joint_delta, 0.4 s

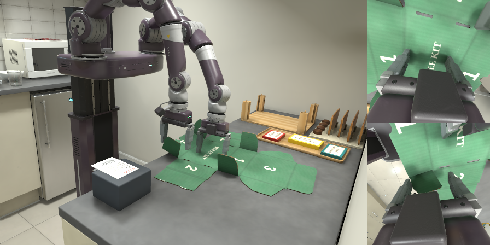R joints -11 42 42 83 0 14 -80, 407 -120 64, -2 0 -100, 100 1 -2, 94. L joints -22 70 29 46 14 32 -76, 508 -23 16, 1 -14 -99, -100 -6 0, 94. Torso joints 872. Base. Camera 896 -900 443, -48 82 -31, 85 52 5

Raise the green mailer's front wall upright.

R510513466464503546478499 L501520500488509494488501 T499 B500500500
